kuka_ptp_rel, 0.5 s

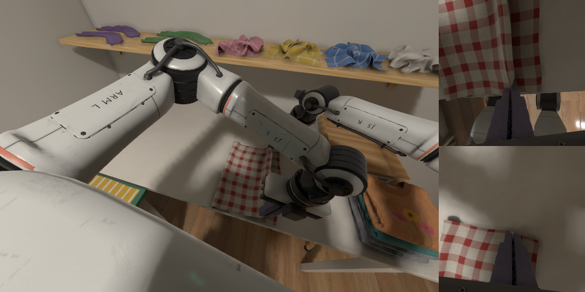R joints 85 15 -94 70 -94 66 -132, 587 -4 832, 18 24 -95, 16 -96 -21, 2. L joints 97 -4 -105 98 -82 85 -73, 315 -36 833, -3 20 -98, 12 -97 -20, 2. Torso joints 314. Base. Head 24 49. Camera 141 31 1279, 60 27 -76, 41 -91 0

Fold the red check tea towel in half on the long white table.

R: PTP_REL {A1 -0.81, A2 0.98, A3 -0.26, A4 -0.05, A5 -0.08, A6 -0.57, A7 -1.04}
R: GRIP(1.2)
L: PTP_REL {A1 -1.13, A2 -1.92, A3 -0.80, A4 -2.42, A5 -0.72, A6 -0.36, A7 -0.30}
L: GRIP(0.2)
